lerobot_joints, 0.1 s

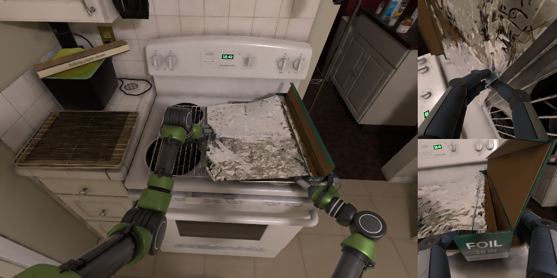R joints 37 -8 112 78 -83 23, 560 -339 58, 97 4 -22, 4 -100 0, 71, tips 0 -45 146, 12 43 147, -12 43 147. L joints -10 30 84 5 -96 -49, 725 25 50, 52 -65 -56, -18 56 -81, 0, tips 0 6 146, 12 -2 147, -12 -3 148. Torso joints 613. Camera 113 3 702, 67 3 -74, 5 -100 0
{"right_j1.pos": 36.9, "right_j2.pos": -7.8, "right_j3.pos": 111.5, "right_j4.pos": 78.2, "right_j5.pos": -82.5, "right_j6.pos": 23.5, "right_grip.pos": 57, "right_thumb_x.pos": 0.0, "right_thumb_y.pos": -45.0, "right_thumb_z.pos": 145.8, "right_index_x.pos": 11.5, "right_index_y.pos": 43.5, "right_index_z.pos": 146.9, "right_middle_x.pos": -11.5, "right_middle_y.pos": 43.5, "right_middle_z.pos": 146.9, "left_j1.pos": -9.5, "left_j2.pos": 29.5, "left_j3.pos": 83.9, "left_j4.pos": 5.1, "left_j5.pos": -95.6, "left_j6.pos": -48.6, "left_grip.pos": 0, "left_thumb_x.pos": 0.0, "left_thumb_y.pos": 6.5, "left_thumb_z.pos": 146.3, "left_index_x.pos": 11.5, "left_index_y.pos": -2.0, "left_index_z.pos": 147.3, "left_middle_x.pos": -11.5, "left_middle_y.pos": -2.7, "left_middle_z.pos": 147.7, "t1.pos": 612.7}

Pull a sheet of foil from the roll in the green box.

{"right_j1.pos": 35.3, "right_j2.pos": -6.2, "right_j3.pos": 109.1, "right_j4.pos": 79.0, "right_j5.pos": -80.3, "right_j6.pos": 21.8, "right_grip.pos": 57, "right_thumb_x.pos": 0.0, "right_thumb_y.pos": -44.5, "right_thumb_z.pos": 145.7, "right_index_x.pos": 11.5, "right_index_y.pos": 43.9, "right_index_z.pos": 146.9, "right_middle_x.pos": -11.5, "right_middle_y.pos": 43.9, "right_middle_z.pos": 146.9, "left_j1.pos": -6.8, "left_j2.pos": 28.7, "left_j3.pos": 85.1, "left_j4.pos": 5.9, "left_j5.pos": -96.2, "left_j6.pos": -51.1, "left_grip.pos": 0, "left_thumb_x.pos": 0.0, "left_thumb_y.pos": -8.9, "left_thumb_z.pos": 138.3, "left_index_x.pos": 11.5, "left_index_y.pos": 10.4, "left_index_z.pos": 141.2, "left_middle_x.pos": -11.5, "left_middle_y.pos": 10.2, "left_middle_z.pos": 141.4, "t1.pos": 612.7}
